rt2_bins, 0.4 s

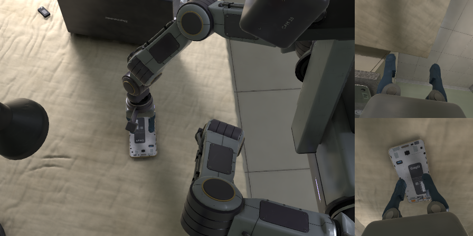R 415 -319 38, 0 16 -99, 100 1 0, 34. L 252 -38 206, -1 -4 -100, -100 4 1, 72. Camera 360 526 1411, -3 -53 -84, -100 6 -1

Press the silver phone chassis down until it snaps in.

0 128 128 119 128 128 128 135 128 128 128 128 128 128 0
